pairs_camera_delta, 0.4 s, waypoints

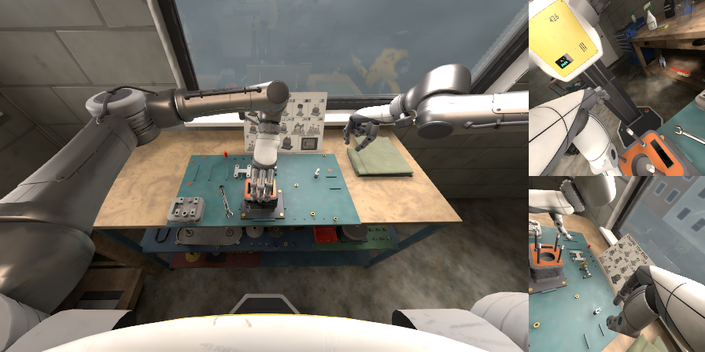R 286 -103 567, 0 64 77, -58 -63 52, 11, tips 15 31 134, 17 70 135, 7 47 80, -11 43 71. L -14 9 570, -4 66 75, 9 -74 66, 104, tips 6 39 115, 25 -142 112, 7 -143 112, -11 -143 108. Base. Head 0 50. Camera 670, 0 -64 -77

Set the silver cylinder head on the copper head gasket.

R: grip=+1 index index_x=+0 index_y=+0 index_z=+0 middle middle_x=+0 middle_y=+0 middle_z=+1 ring ring_x=+0 ring_y=+0 ring_z=+0 | L: position x=-41 y=+14 z=-8 rotation rx=+0.5 ry=-0.6 rz=-0.5 thumb thumb_x=+1 thumb_y=-12 thumb_z=+10 index index_x=+0 index_y=+14 index_z=+13 middle middle_x=+0 middle_y=+14 middle_z=+13 ring ring_x=+0 ring_y=+14 ring_z=+13 | base forward=+0 left=+0 turn_left=+0.0
